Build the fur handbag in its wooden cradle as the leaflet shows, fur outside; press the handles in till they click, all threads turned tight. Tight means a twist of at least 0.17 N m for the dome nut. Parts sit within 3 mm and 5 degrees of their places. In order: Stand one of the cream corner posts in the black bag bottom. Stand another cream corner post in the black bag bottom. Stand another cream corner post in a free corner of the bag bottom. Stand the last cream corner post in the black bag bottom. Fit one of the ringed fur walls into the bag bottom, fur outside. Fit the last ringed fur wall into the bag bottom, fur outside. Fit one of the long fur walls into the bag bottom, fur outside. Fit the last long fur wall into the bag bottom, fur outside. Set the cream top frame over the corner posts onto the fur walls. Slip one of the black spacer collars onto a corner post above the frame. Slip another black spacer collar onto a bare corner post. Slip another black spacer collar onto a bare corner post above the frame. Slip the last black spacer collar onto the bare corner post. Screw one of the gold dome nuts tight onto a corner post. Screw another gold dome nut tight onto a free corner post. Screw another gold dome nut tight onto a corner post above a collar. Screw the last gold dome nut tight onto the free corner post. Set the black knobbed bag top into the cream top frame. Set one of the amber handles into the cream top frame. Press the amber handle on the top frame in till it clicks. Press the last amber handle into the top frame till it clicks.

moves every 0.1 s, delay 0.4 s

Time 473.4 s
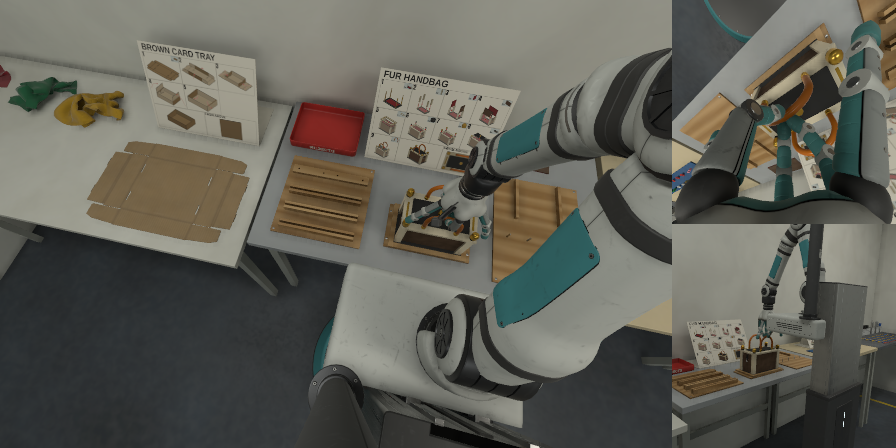C566 R571679332502600501526499597006t500489645i600468640m506509646r494509646l411471645e556529280

R500503499
R500506499
R500509499
R500511499m490475481r509476483
R500511499m485478481r515479481
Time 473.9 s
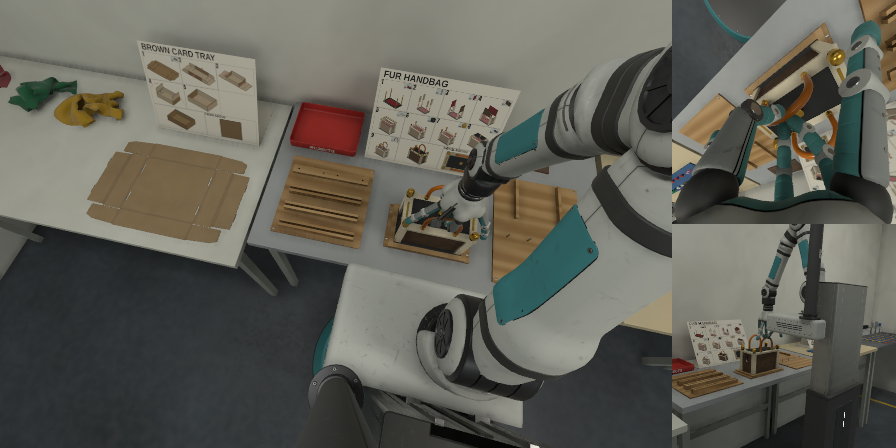C566 R571680332502600501526499597006t500489646i600468640m506509646r494509646l411471645e557529281

R500510499
hold
hold
R500506499
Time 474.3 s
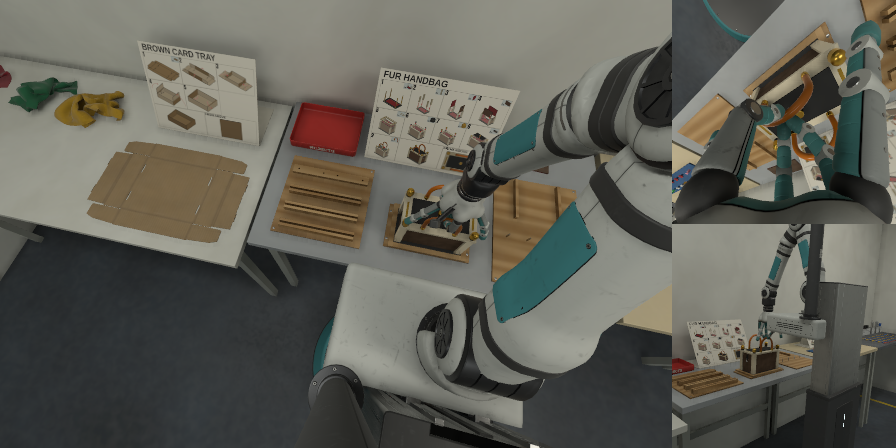C566 R571681332502600501525498597006t500488646i600468640m506509645r494509645l411471645e557530284

R500502499
R500499499
R500497499
R500497499
hold
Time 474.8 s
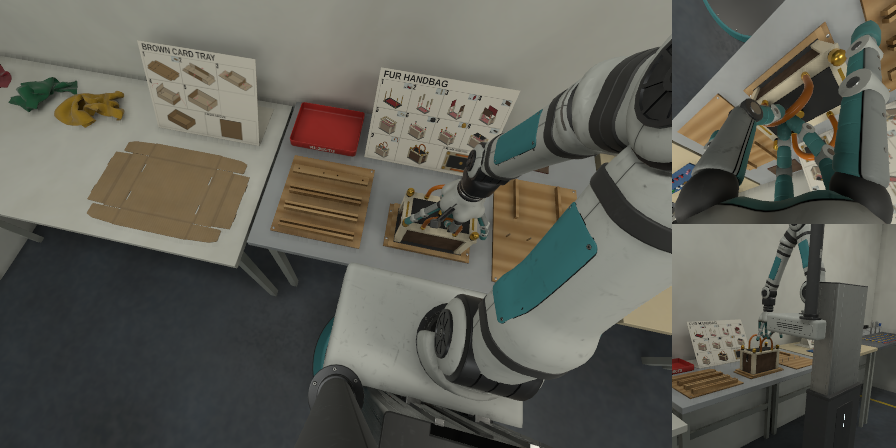C566 R571681332502600501525498597006t500488645i600468640m506509645r494509645l411471645e557530283

hold
Rt500515490m492488491r508488491
Rt500499500m500499500r500499500
Rm500501500r500501500
hold
Rt500501499m500500499r500500499
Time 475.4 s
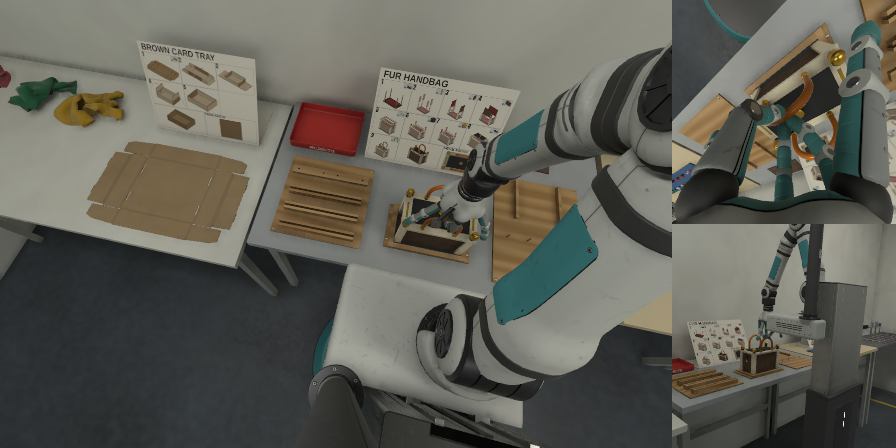C566 R571680331502600501525499597006t500489645i600468640m506509646r494509645l411471645e557529282

Rt500500499m501501499r500501499
Rt500495499i501500499m503504499r498504499l498499499
Rt500489500i507498495m506507500r495507500l489496494
Rt500489501m507508501r494508501l487496492
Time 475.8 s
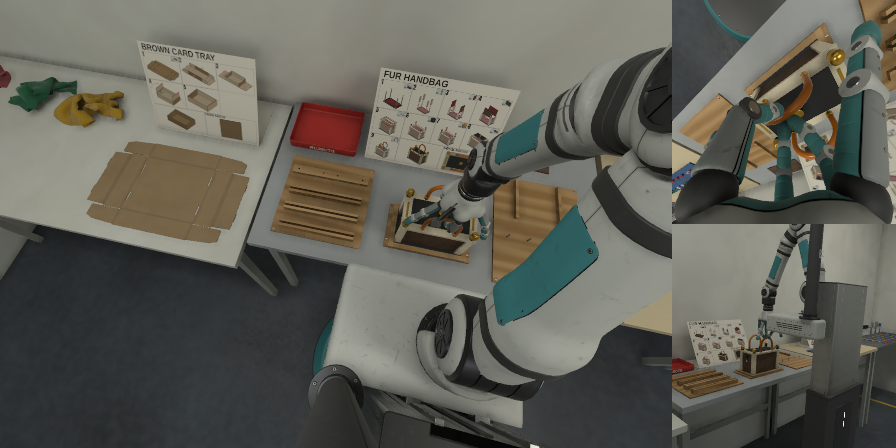C566 R571680332502600501526499597010t500486646i600468640m507511646r492511646l411471645e557529281

Rt500494501i508497493r495506501l484495490
Rt500498501i507498494m503504501l486496490
Ri506498494l489497492
Ri505498496l494498495
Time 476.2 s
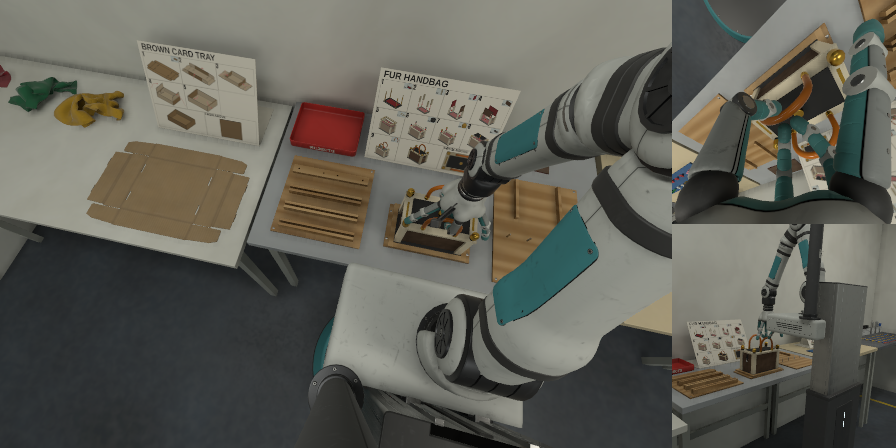C566 R571680332502600501526499597022t500479645i603467638m510515646r490515645l405469642e557529281

hold
hold
R501494499t500497500m502503500r497503500
R501487499t500493500m504506500r495506500
